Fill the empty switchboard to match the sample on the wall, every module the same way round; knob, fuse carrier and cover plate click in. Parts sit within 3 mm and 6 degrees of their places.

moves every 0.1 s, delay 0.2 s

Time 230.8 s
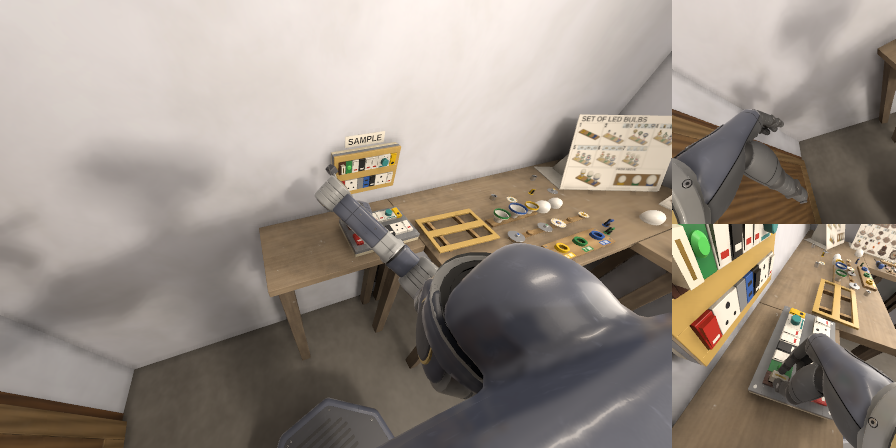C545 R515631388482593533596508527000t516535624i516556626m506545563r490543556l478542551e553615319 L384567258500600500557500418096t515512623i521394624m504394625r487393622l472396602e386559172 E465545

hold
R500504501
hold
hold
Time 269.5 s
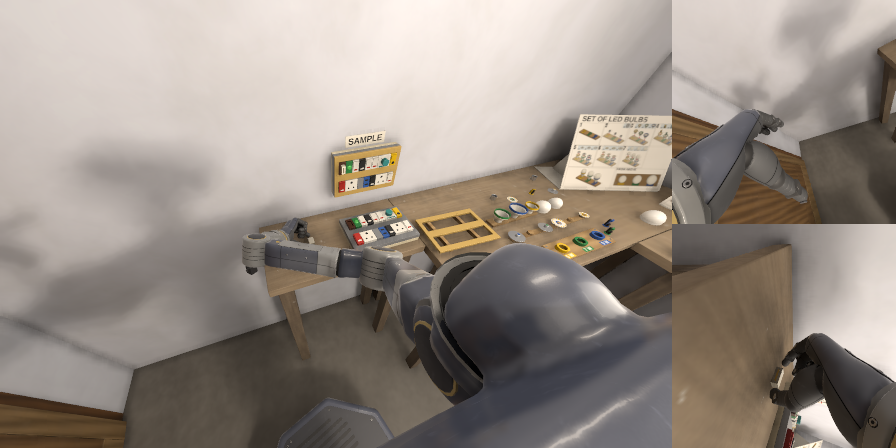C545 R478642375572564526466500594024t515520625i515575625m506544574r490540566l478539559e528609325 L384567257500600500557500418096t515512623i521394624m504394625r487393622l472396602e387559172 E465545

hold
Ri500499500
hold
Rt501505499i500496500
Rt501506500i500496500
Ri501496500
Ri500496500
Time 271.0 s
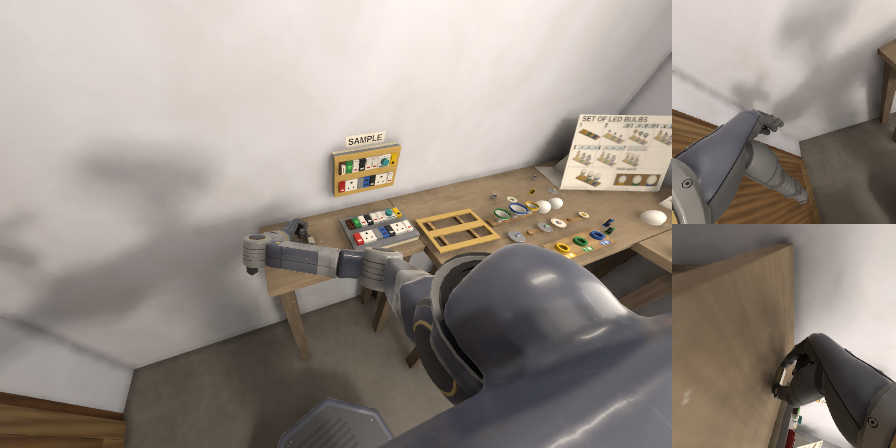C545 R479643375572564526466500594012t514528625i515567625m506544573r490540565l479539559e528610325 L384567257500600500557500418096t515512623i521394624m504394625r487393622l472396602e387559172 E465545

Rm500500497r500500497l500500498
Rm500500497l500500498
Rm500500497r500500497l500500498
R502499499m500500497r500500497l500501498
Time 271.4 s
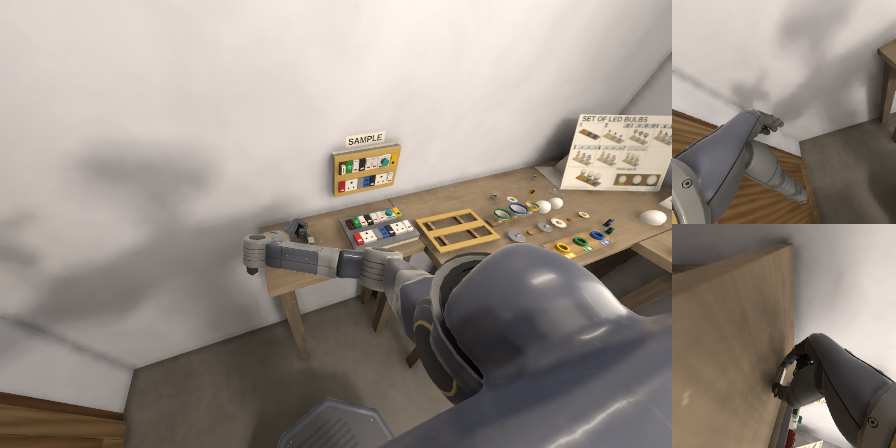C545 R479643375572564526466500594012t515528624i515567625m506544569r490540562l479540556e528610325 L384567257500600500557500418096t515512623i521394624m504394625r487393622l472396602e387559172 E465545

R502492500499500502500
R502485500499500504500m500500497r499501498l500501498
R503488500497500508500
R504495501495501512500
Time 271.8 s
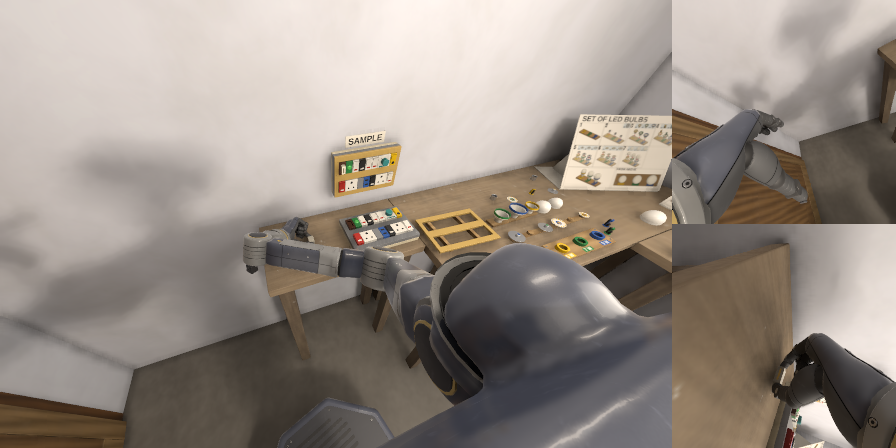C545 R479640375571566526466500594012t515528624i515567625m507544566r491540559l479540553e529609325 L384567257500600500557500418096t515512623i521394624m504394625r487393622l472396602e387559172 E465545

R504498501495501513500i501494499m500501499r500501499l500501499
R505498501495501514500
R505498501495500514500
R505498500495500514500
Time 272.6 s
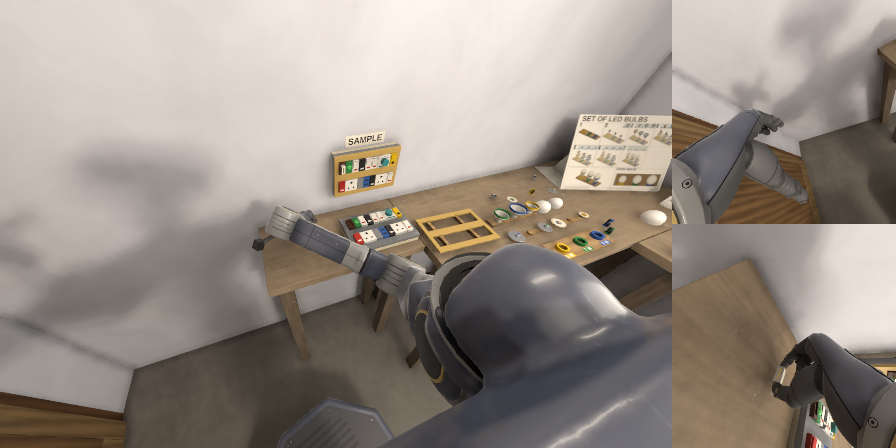C545 R480638376540591512467501594013t515529624i516568625m507545564r490542557l478542552e539614322 L384567257500600500557500418096t515512623i521394624m504394625r487393622l472396602e387559172 E465545

R505499500494501514500
R505499500494501513500
R504499501495500513500
R504499501495500514500
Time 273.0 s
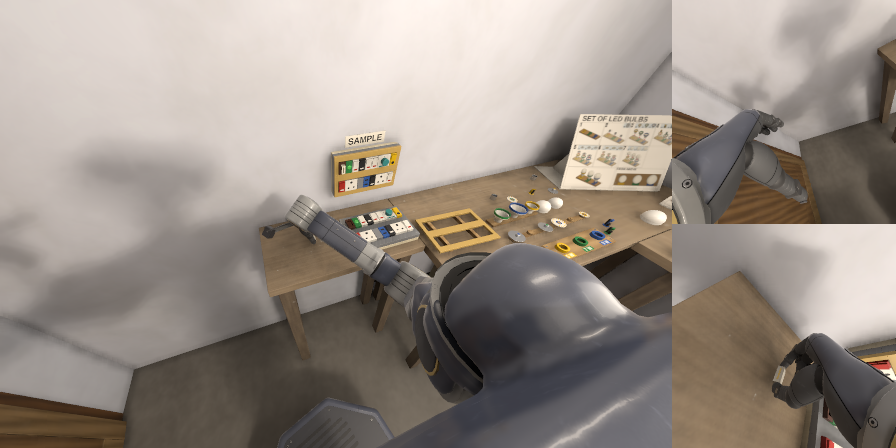C545 R481638376519598504468503595013t515529624i516568625m507545564r490542557l478542552e545617318 L384567257500600500557500418096t515512623i521394624m504394625r487393622l472396602e387559172 E465545

R505500501495501514500
R505500501495501514500
R505500500495500514500
R505500500495500514500
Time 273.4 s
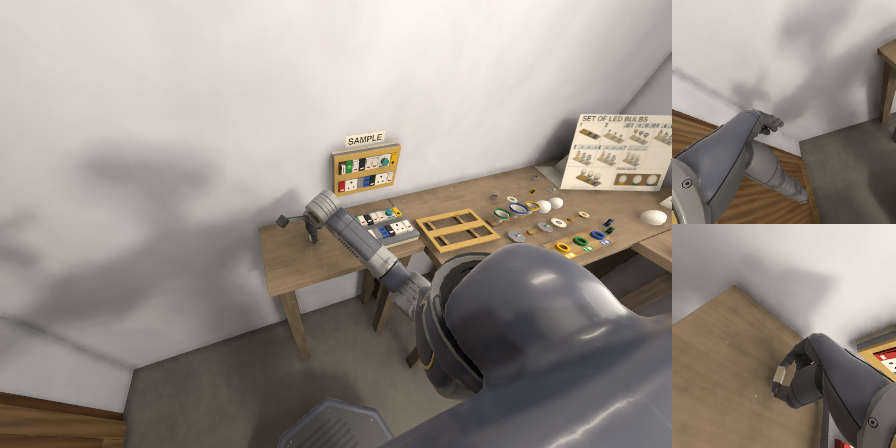C545 R482638376498600496468503595013t515529624i516568625m507545564r490542557l478542552e548621312 L384567257500600500557500418096t515512623i521394624m504394625r487393622l472396602e387559172 E465545

R505500501494501514500e507504491
R505500501494501514500
R505500501495500514500
R504501500495500514500
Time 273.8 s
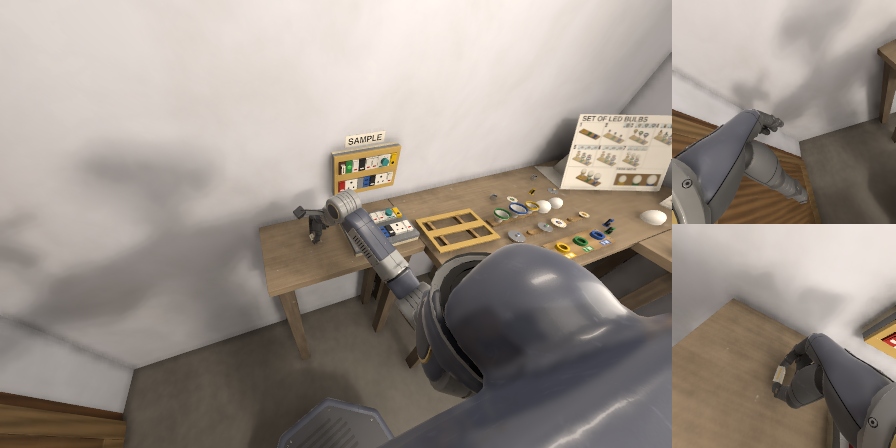C545 R483638376477597488468504595013t515529624i516568625m507545564r490542557l478542552e551624307 L384567257500600500557500418096t515512623i521394624m504394625r487393622l472396602e387559172 E465545

R504500501495501514500
R505500501494501513500
R504501501495500513500
R504501500496500512500
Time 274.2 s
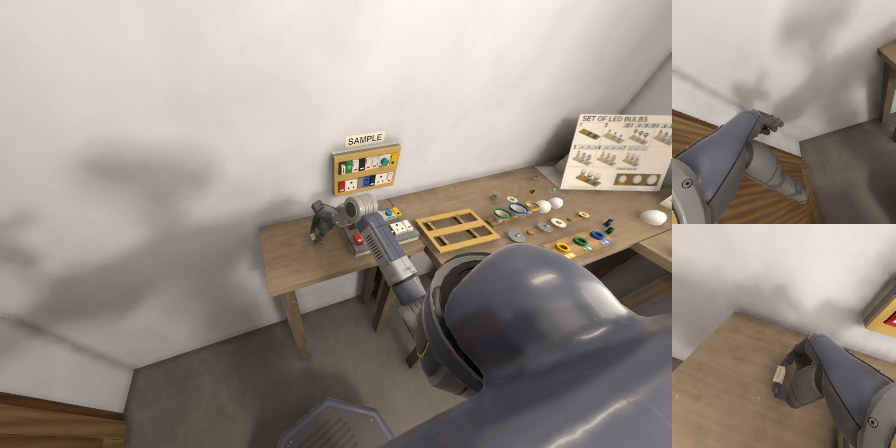C545 R484638377457588480467505594013t515529624i516568625m507545564r490542557l478542552e552626302 L384567257500600500557500418096t515512623i521394624m504394625r487393622l472396602e386559172 E465545

R504501500496501510500
R503503500497501507500
R502505500499500504500
R501507499
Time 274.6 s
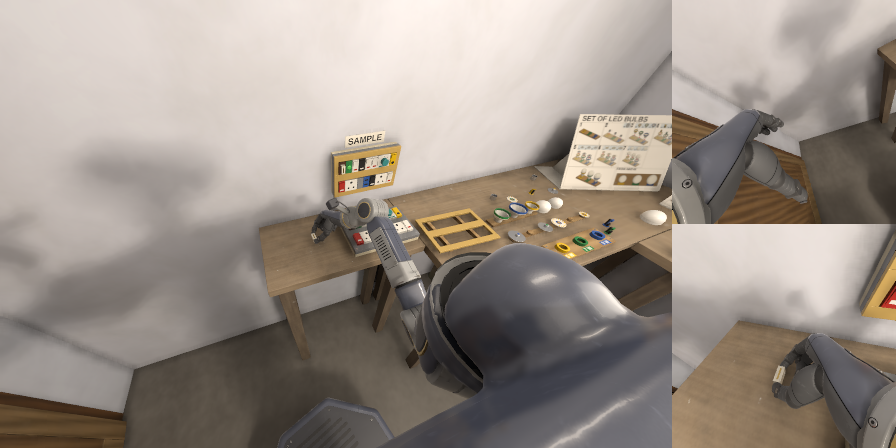C545 R484639377443578475467506594013t515529624i516568625m507545564r490542557l478542552e552628299 L384567257500600500557500418096t515512623i521394624m504394625r487393622l472396602e386559172 E465545

R500505499
hold
hold
hold
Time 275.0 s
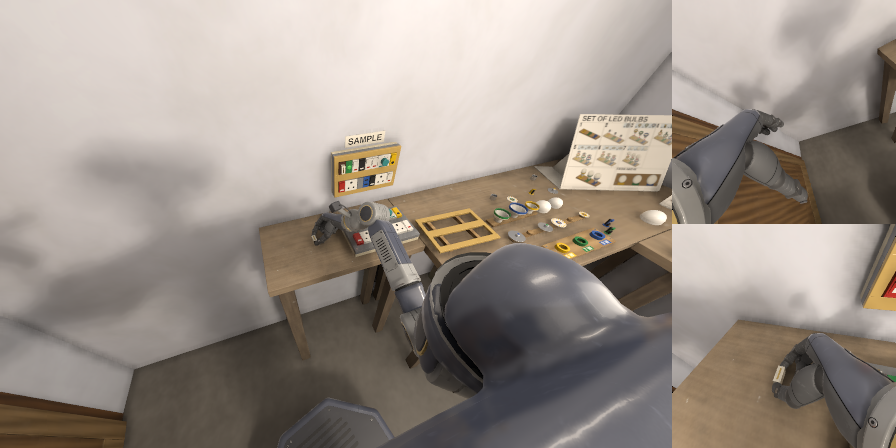C545 R484641377441577475467505594013t515529624i516568625m507545564r490542557l478542552e552628297 L384567257500600500557500418096t515512623i521394624m504394625r487393622l472396602e386559172 E465545

Rt501503499i500496499
Rt499500500i500499500
Rt500498500i500502500
Rt500498500i500503500
Rt500497500i500504500
hold
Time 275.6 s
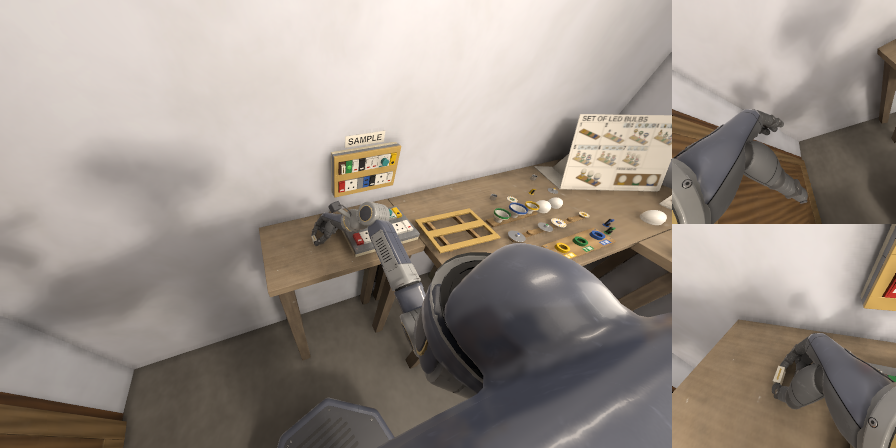C545 R484641377441577475467505594014t515528624i515568625m507545564r490542557l478542552e552628297 L384567257500600500557500418096t515512623i521394624m504394625r487393622l472396602e386559172 E465545

Rt500496500i500501500m500499504r500499504l501498502
Rm500500506l500499502
Rt501497500m500500506l500498506
Rm500500506r500500502l500499505
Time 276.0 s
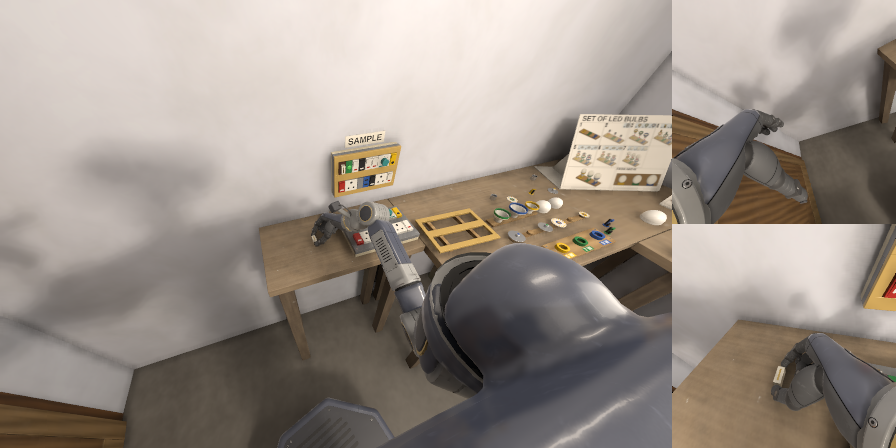C545 R484641377441577475467505594019t514524624i515572625m507544564r490541558l478541552e552628297 L384567257500600500557500418096t515512623i521394624m504394625r487393622l472396602e386559172 E465545

Rm500499505r500500502l500500503
Rr500500502l501500502
Rr500500502
Rr500500502
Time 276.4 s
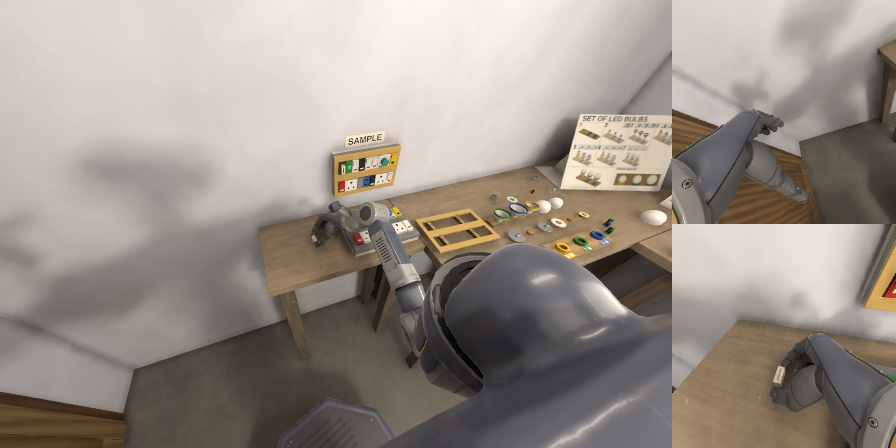C545 R484641377441577475467505594021t515522624i515572625m507544572r490541562l478539558e552628297 L384567257500600500557500418096t515512623i521394624m504394625r487393622l472396602e386559172 E465545

Rr500500502l500500501
Rr500500502
Rr500500502
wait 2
R500499499501500497500
R500498499502500494500
R499497499504500490500
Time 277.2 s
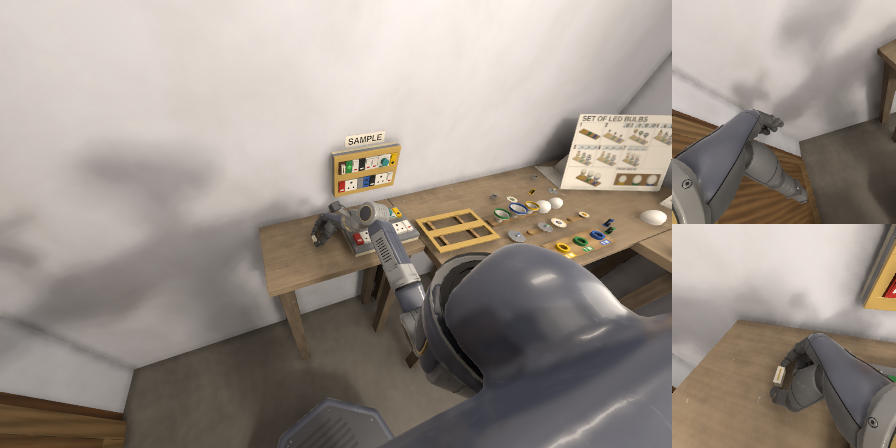C545 R484641377441577475467505594021t515522624i515572625m507543574r490540566l478539559e552628297 L384567257500600500557500418096t515512623i521394624m504394625r487393622l472396602e386559172 E465545

R498497499506500488500
R498497499506500487500
R498497498506499487500
R498497498506499487500e502494511
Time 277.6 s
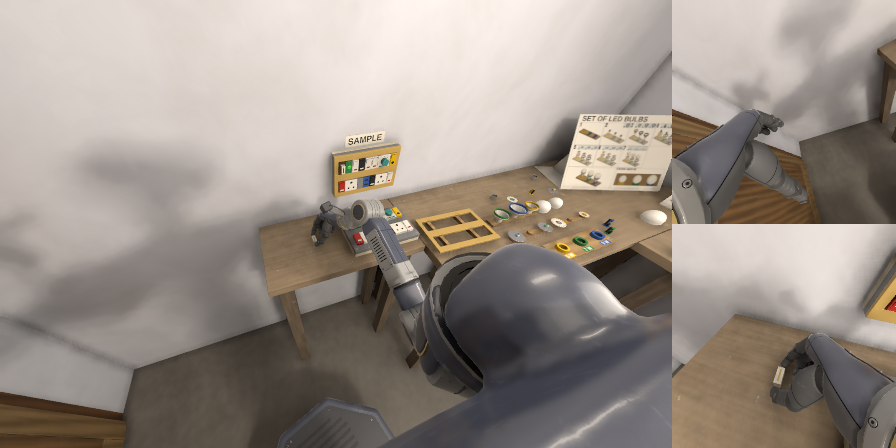C545 R484641377452586480467504594021t515522624i515572625m507543574r490540566l478539559e551628299 L384567257500600500557500418096t515512623i521394624m504394625r487393622l472396602e386559172 E465545

R497497498506500487500
R498498498506500486500
R497497498506499487500
R497498499505499488500
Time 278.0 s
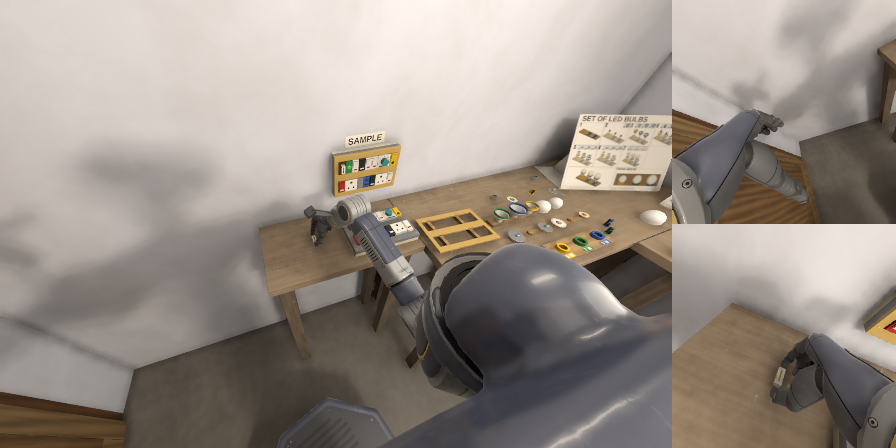C545 R484640376471595488468502595021t515522624i515572625m507543574r490540566l478539559e552626303 L384567257500600500557500418096t515512623i521394624m504394625r487393622l472396602e386559172 E465545

R499498499505500488500
R499498498505500490500
R499498499504500492500
R499499499502500495500
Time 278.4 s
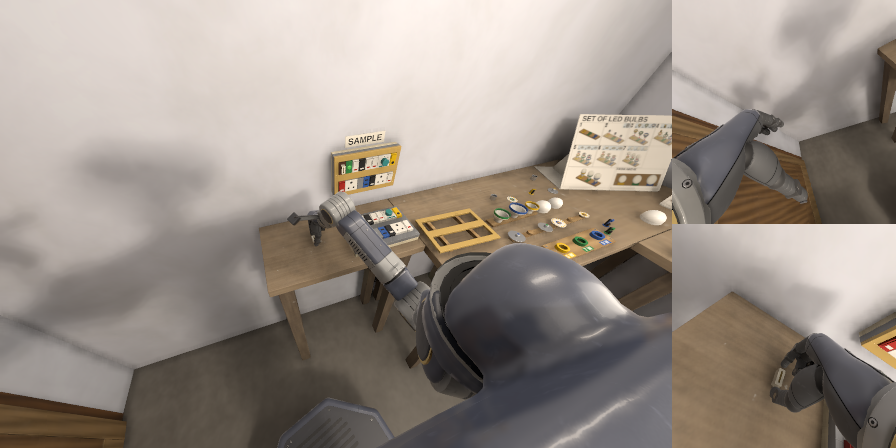C545 R483639376491599496467501594021t515522624i515572625m507543574r490540566l478539559e550623308 L384567257500600500557500418096t515512623i521394624m504394625r487393622l472396602e387559172 E465545

R500499499501500497500
hold
hold
hold
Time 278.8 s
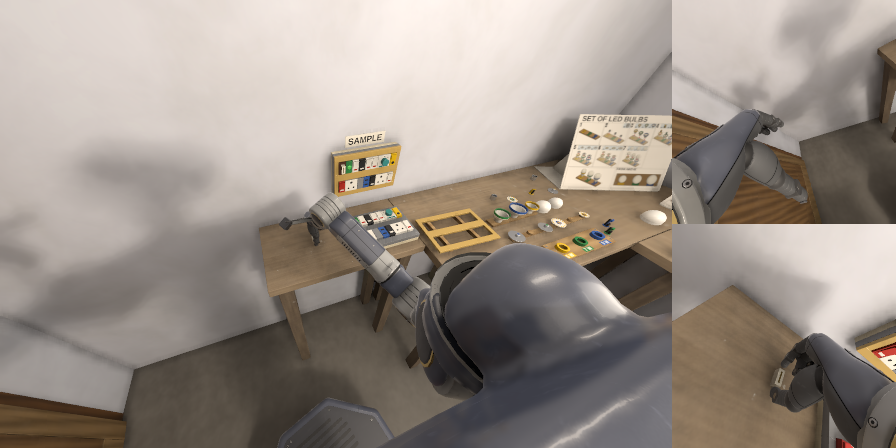C545 R483639376500600500467500594021t515522624i515572625m507543574r490540566l478539559e549622310 L384567257500600500557500418096t515512623i521394624m504394625r487393622l472396602e387559172 E465545

R501502500501498500500
R501504500502496501500
R501504500
R501503499
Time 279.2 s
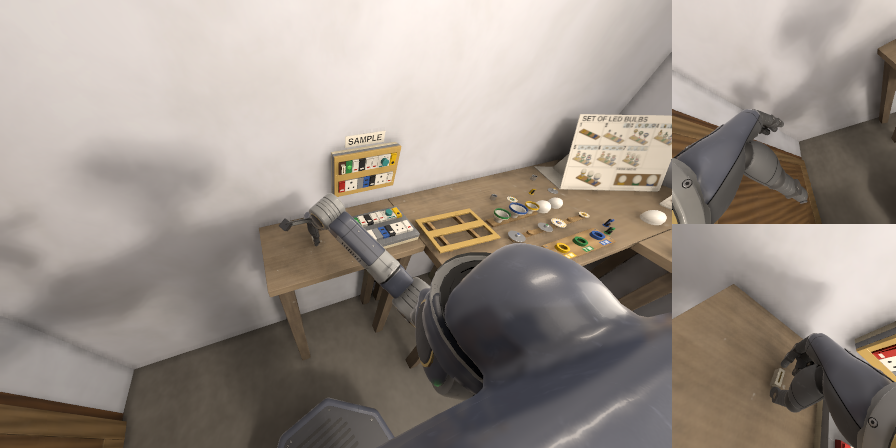C545 R483640376500600501465499594021t515522624i515572625m507543574r490540566l478539559e549622310 L384567257500600500557500418096t515512623i521394624m504394625r487393622l472396602e387559172 E465545

R501501500
hold
hold
hold
Rt500504500i500496500
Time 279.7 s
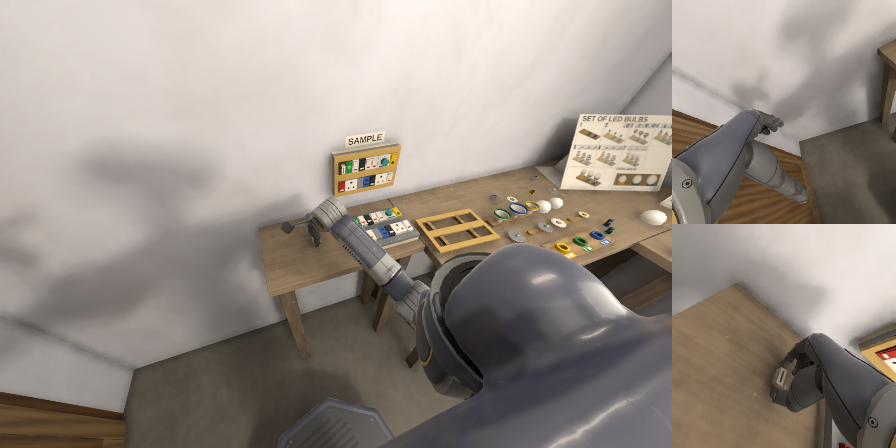C545 R483641377499600502464498593021t515522624i515572625m507543574r490540566l478539559e550623308 L384567257500600500557500418096t515512623i521394624m504394625r487393622l472396602e387559172 E465545

hold
Rt500504500
Rt500504500i500496500
Ri500496500
Rt500504500i500496500
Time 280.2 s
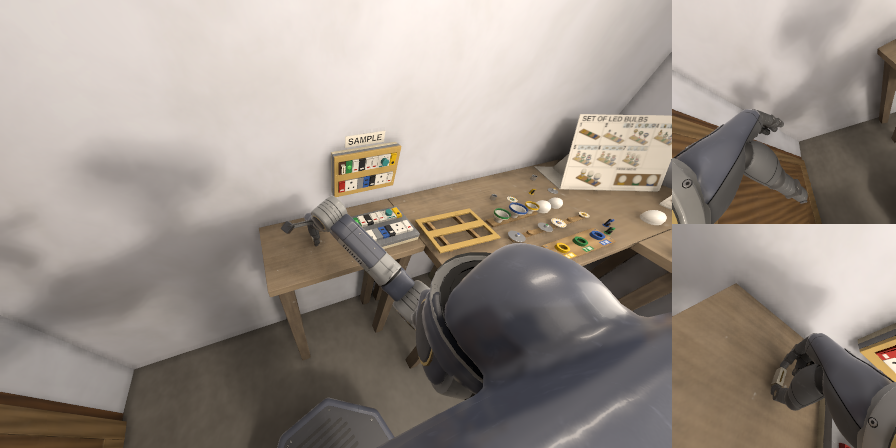C545 R483641377499600502464498593015t515525624i516568625m507543574r490540566l478539559e550623308 L384567257500600500557500418096t515512623i521394624m504394625r487393622l472396602e387559172 E465545

Rt500503499i500497499
Rt500509497i501491497m500500498r500500498l501500498
Rt501515495i502485495m500500497r500500497
Rt501516496i502485496m500500497l501500497
Ri502485496m500500497r500500497
Rm500500497r500500497l500500498
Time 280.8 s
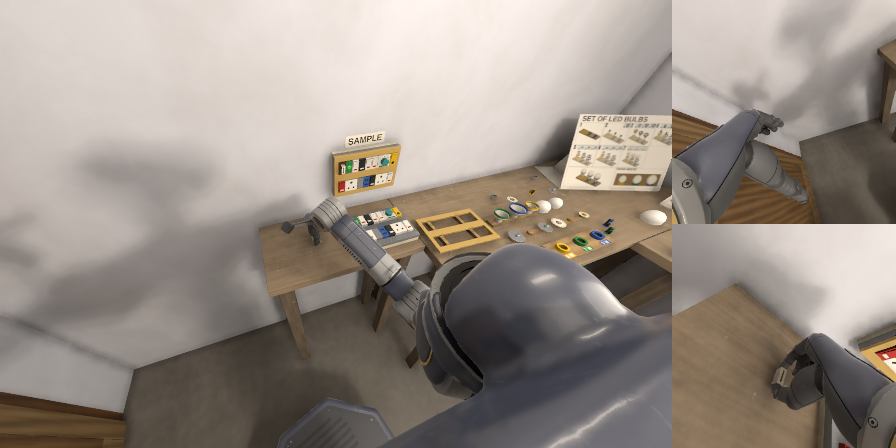C545 R483641377499600502464498593012t515528624i515566625m507543572r490540564l479539558e550623308 L384567257500600500557500418096t515512623i521394624m504394625r487393622l472396602e387559172 E465545

Rm500500497l500500498
Rm500500497r500500497l500500498
hold
R501494499m500500497r500501497l500501498
R501485499
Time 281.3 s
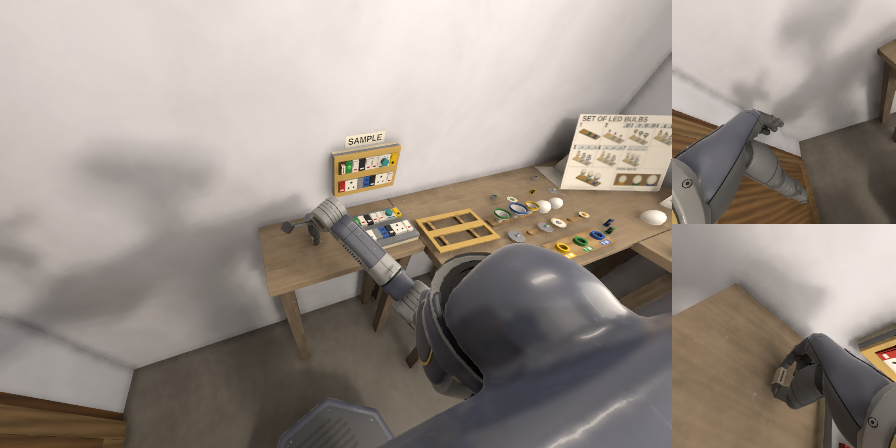C545 R483641377499600502464498593012t515528624i515566625m507543568r490540561l479540555e550623308 L384567257500600500557500418096t515512623i521394624m504394625r487393622l472396602e387559172 E465545

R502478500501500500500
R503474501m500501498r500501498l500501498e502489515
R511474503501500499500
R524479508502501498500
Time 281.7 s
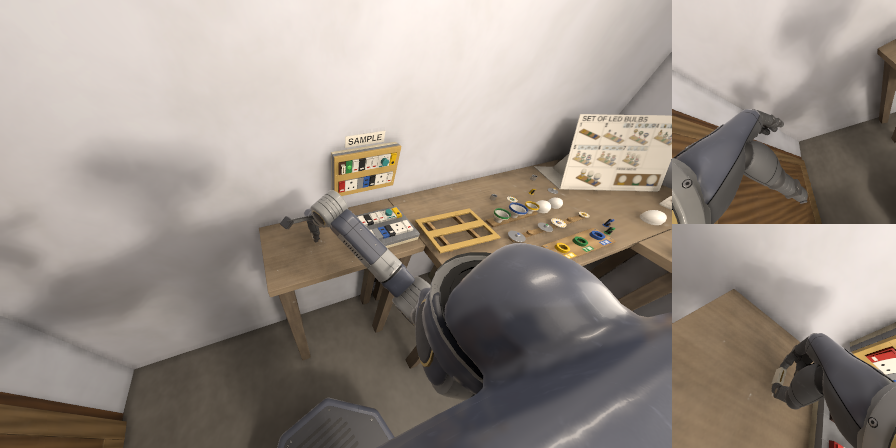C545 R483636376499600502464498593012t515528624i515566625m507543565r490541558l479540553e549622311 L384567257500600500557500418096t515512623i521394624m504394625r487393622l472396602e387559172 E465545

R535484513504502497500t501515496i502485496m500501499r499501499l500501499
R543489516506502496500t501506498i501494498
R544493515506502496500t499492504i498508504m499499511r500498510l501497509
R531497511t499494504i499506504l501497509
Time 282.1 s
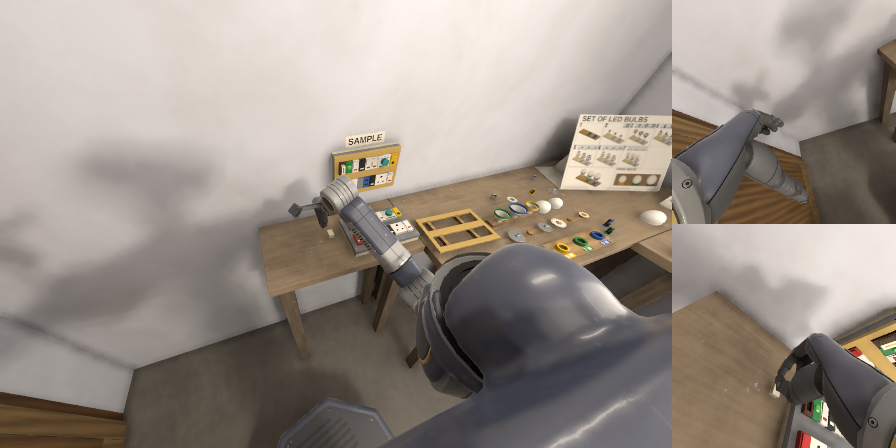C545 R493626380502600506465495594000t516541621i517553622m507545563r490542556l478542551e553619314 L384567257500600500557500418096t515512623i521394624m504394625r487393622l472396602e387559172 E465545

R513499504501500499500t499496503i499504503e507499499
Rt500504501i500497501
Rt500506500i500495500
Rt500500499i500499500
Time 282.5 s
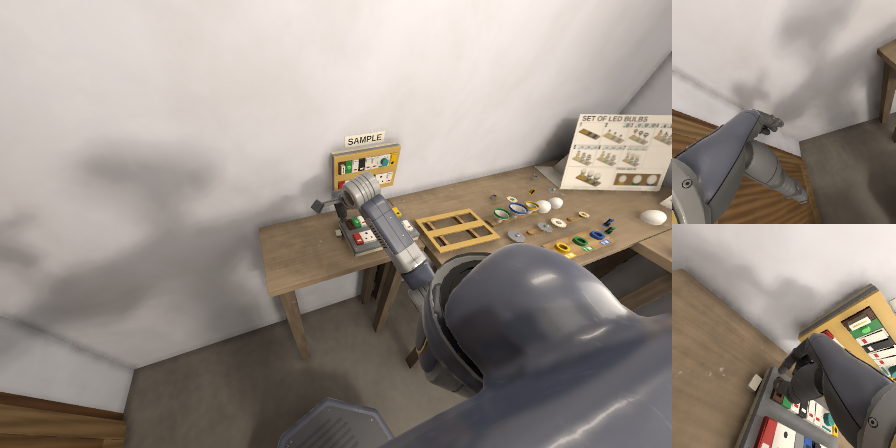C545 R506624385506599511466491594001t515535625i516559626m506543573r490540566l479539559e558619311 L384567257500600500557500418096t515512623i521394624m504394625r487393622l472396602e386559172 E465545

R500504499500502498500t500487499i499512499
R498510499499504496500t500481500i499518500
R496513499498505494500i499516500
R496514498498506493500
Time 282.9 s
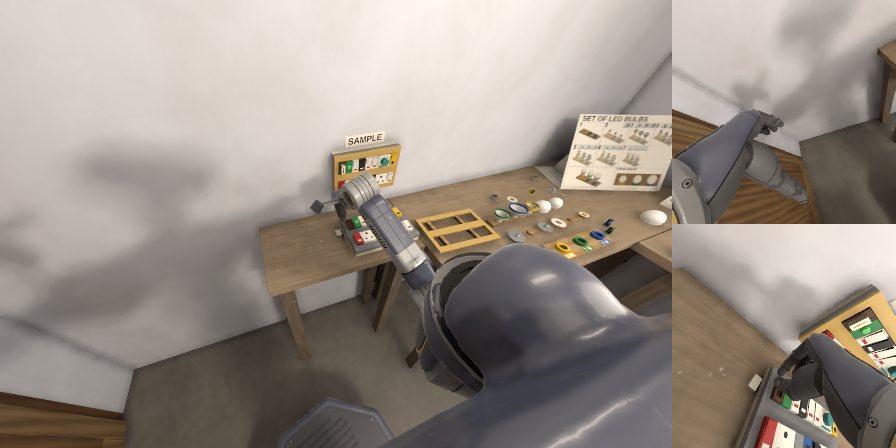C545 R506625385508599512467492594000t515536624i516557626m506544574r490540566l479539560e558619311 L384567257500600500557500418096t515512623i521394624m504394625r487393622l472396602e386559172 E465545

R496514499499506494500
R497514499499506494500
R498511499498505495500
R498506499499503497500
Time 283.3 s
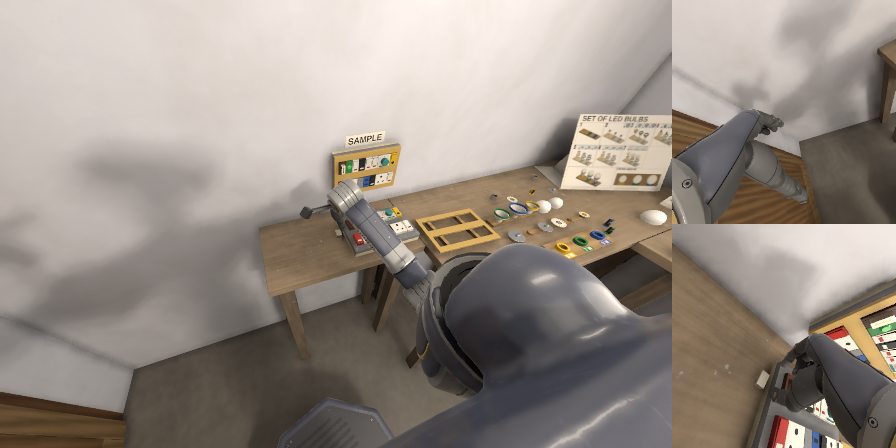C545 R504631385518598508475497597022t515521625i515573626m506544574r490540566l479539560e555619312 L384567257500600500557500418096t515512623i521394624m504394625r487393622l472396602e387559172 E465545

R499503499500502498500
hold
hold
hold
